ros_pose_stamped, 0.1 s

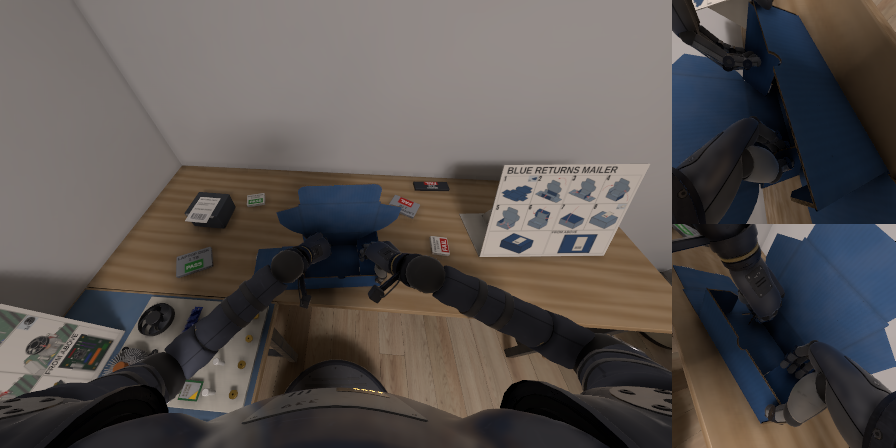R 420 -104 73, 12 5 -99, 86 49 13, 59, tips 16 9 125, 21 83 125, 4 83 125, -13 80 121, -28 80 109. L 499 71 40, 56 33 -76, -41 91 8, 0, tips 17 -43 124, 22 -55 126, 7 -52 125, -12 -48 120, -28 -50 110. Base. Head -1 52. Camera 122 0 664, 61 -1 -79, -1 -100 0
right_pose: {position: {x: 0.4199, y: -0.1040, z: 0.0729}, orientation: {x: 0.502, y: 0.863, z: 0.053, w: 0.037}}
right_gripper: {position: 0.0592}
right_thumb: {thumb_x: 0.0161, thumb_y: 0.0086, thumb_z: 0.1248}
right_index: {index_x: 0.0210, index_y: 0.0832, index_z: 0.1254}
right_middle: {middle_x: 0.0039, middle_y: 0.0825, middle_z: 0.1253}
right_ring: {ring_x: -0.0127, ring_y: 0.0802, ring_z: 0.1214}
right_little: {little_x: -0.0277, little_y: 0.0801, little_z: 0.1089}
left_pose: {position: {x: 0.4994, y: 0.0714, z: 0.0403}, orientation: {x: -0.183, y: 0.920, z: 0.111, w: 0.328}}
left_gripper: {position: 0.0000}
left_thumb: {thumb_x: 0.0172, thumb_y: -0.0425, thumb_z: 0.1240}
left_index: {index_x: 0.0225, index_y: -0.0554, index_z: 0.1256}
left_middle: {middle_x: 0.0073, middle_y: -0.0518, middle_z: 0.1253}
left_ring: {ring_x: -0.0124, ring_y: -0.0483, ring_z: 0.1198}
left_little: {little_x: -0.0279, little_y: -0.0501, little_z: 0.1096}
base: {forward: 0.0000, left: 0.0000, turn_left: 0.000}
head: {pan: -0.010, tilt: 0.911}

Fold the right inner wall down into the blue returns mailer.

right_pose: {position: {x: 0.4160, y: -0.1134, z: 0.0672}, orientation: {x: 0.434, y: 0.900, z: 0.027, w: 0.015}}
right_gripper: {position: 0.0588}
right_thumb: {thumb_x: 0.0150, thumb_y: 0.0097, thumb_z: 0.1248}
right_index: {index_x: 0.0210, index_y: 0.0827, index_z: 0.1253}
right_middle: {middle_x: 0.0040, middle_y: 0.0829, middle_z: 0.1254}
right_ring: {ring_x: -0.0128, ring_y: 0.0783, ring_z: 0.1214}
right_little: {little_x: -0.0276, little_y: 0.0803, little_z: 0.1089}
left_pose: {position: {x: 0.4991, y: 0.0723, z: 0.0299}, orientation: {x: -0.182, y: 0.922, z: 0.116, w: 0.320}}
left_thumb: {thumb_x: 0.0204, thumb_y: -0.0804, thumb_z: 0.1011}
left_index: {index_x: 0.0190, index_y: -0.0328, index_z: 0.1147}
left_middle: {middle_x: 0.0053, middle_y: -0.0405, middle_z: 0.1192}
left_ring: {ring_x: -0.0121, ring_y: -0.0466, ring_z: 0.1189}
left_little: {little_x: -0.0278, little_y: -0.0501, little_z: 0.1096}
